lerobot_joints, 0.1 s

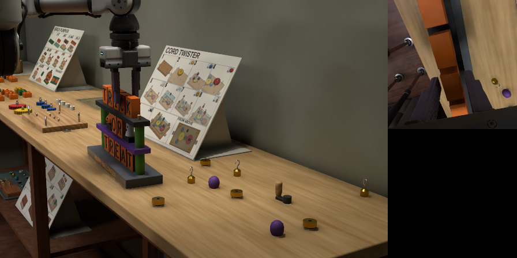R joints -88 99 81 129 77 91 53, 579 134 190, 0 0 -100, 100 -9 0, 35. Torso joints 654. Base. Camera 16 -1101 434, 51 83 -23, 86 -52 0
{"j1.pos": -87.5, "j2.pos": 99.4, "j3.pos": 80.8, "j4.pos": 129.0, "j5.pos": 76.7, "j6.pos": 91.0, "j7.pos": 53.0, "grip.pos": 32, "t1.pos": 654.1, "forward.pos": 0.0, "left.pos": 0.0, "turn_left.pos": 0.0}

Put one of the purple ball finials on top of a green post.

{"j1.pos": -87.4, "j2.pos": 101.2, "j3.pos": 77.3, "j4.pos": 127.8, "j5.pos": 73.2, "j6.pos": 92.9, "j7.pos": 53.2, "grip.pos": 32, "t1.pos": 654.2, "forward.pos": 0.1, "left.pos": 0.2, "turn_left.pos": 0.0}
